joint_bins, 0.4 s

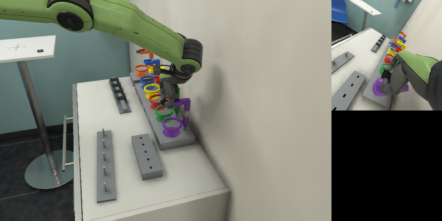R joints -57 95 43 67 74, 292 -655 148, -6 8 -100, 88 47 -1, 16, tips 18 25 107, 17 67 108, 7 45 63, -11 43 56. Torso joints 825. Base. Camera -431 -826 602, 82 19 -54, 23 -97 0

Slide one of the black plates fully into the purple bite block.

131 128 125 125 125 0 128 128 128 128 128 128 128 128 128 128 128 128 124 128 128 128
